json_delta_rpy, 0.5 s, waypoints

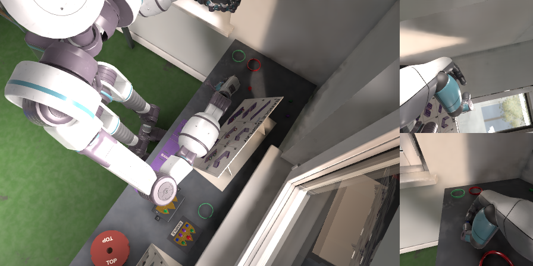R 420 281 3, -40 39 -83, 69 73 0, 0, tips 24 42 133, 27 69 135, 9 55 87. L 377 366 432, 44 -83 34, -90 -42 13, 12, tips 24 -36 133, 26 -81 135, 9 -54 93. Camera 513 -391 1420, -9 26 -96, 96 29 -1

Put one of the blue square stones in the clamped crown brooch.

{"right": {"position": {"x": 7.6, "y": -21.5, "z": 24.7}, "rotation": {"roll": 5.6, "pitch": 0.3, "yaw": -2.2}, "thumb": {"thumb_x": 0.5, "thumb_y": 4.5, "thumb_z": -1.9}, "index": {"index_x": 1.0, "index_y": -4.4, "index_z": -2.3}, "middle": {"middle_x": 0.0, "middle_y": 0.0, "middle_z": -5.2}}, "left": {"position": {"x": 0.5, "y": 0.4, "z": -0.2}, "rotation": {"roll": 0.1, "pitch": 0.0, "yaw": 0.1}, "thumb": {"thumb_x": -0.4, "thumb_y": 0.6, "thumb_z": 0.4}, "index": {"index_x": 0.0, "index_y": -0.2, "index_z": 0.1}, "middle": {"middle_x": 0.7, "middle_y": 0.0, "middle_z": -0.3}}}
